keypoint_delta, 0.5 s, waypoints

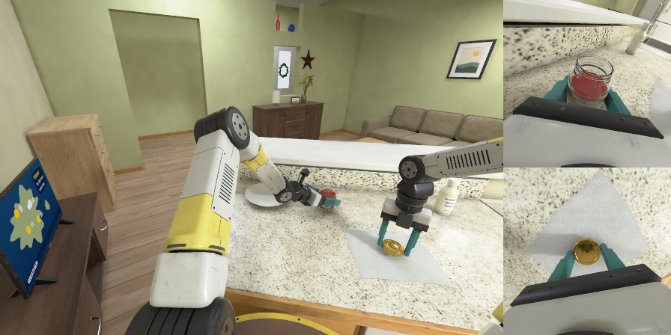R 436 493 500, 0 100 0, 81 0 -58, 60. L 327 487 764, 84 38 39, 42 0 -91, 71. Camera 526, 0 41 91, 100 0 0

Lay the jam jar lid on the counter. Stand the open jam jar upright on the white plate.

R501516498481500515520500487 L500499501495503507504503489
